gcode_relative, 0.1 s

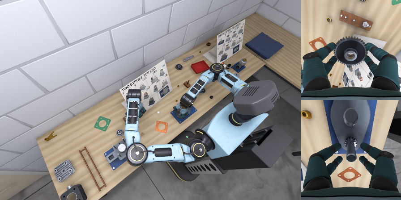R 303 25 62, -1 -1 -100, -100 0 1, 42, tips 19 -29 131, 19 29 131, -19 29 131, -19 -29 131. L 468 309 179, 0 0 -100, 95 31 0, 65, tips 19 40 131, 19 -41 131, -19 -42 131, -19 42 131. Base. Camera 131 493 1068, 35 -31 -88, -60 -80 4

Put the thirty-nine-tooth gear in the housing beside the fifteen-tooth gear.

T1 G91 G1 X0.9 Y-2.8 Z16.1 A0.2 B-0.2 C0.0 S42.3
T2 G91 G1 X-8.4 Y-18.1 Z-1.1 A0.0 B0.0 C-0.8 S50.4
